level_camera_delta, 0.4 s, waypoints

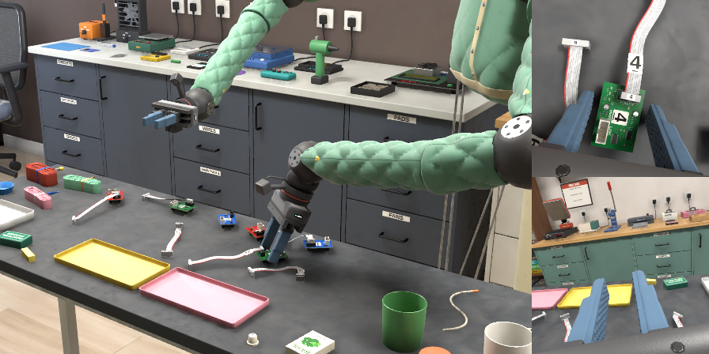R -278 507 1819, -45 -2 -89, -89 -6 45, 25. L 5 697 1485, -40 91 -11, -27 0 96, 52. Camera 1521, 0 34 94, 100 0 0

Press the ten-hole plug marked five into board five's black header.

R501502501532495567504 L481465529509480494477
